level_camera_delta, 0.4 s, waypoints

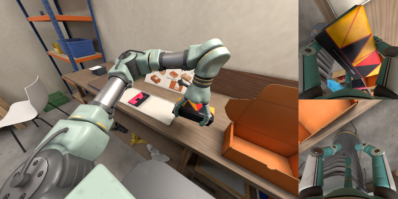R 386 312 34, 0 100 -1, -9 -1 -100, 40, tips 0 -28 146, 24 14 146, -24 14 146. L 180 317 308, 0 100 0, 49 0 87, 105, tips 0 67 146, 50 -28 147, -49 -28 147. Base. Head 35 37. Camera 452, 0 61 79, 100 0 0

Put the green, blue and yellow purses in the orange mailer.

R500500500t500500500i500500500m499500501 L504498494500510500486t500487501i497509500m504511500 B500500500 E499500
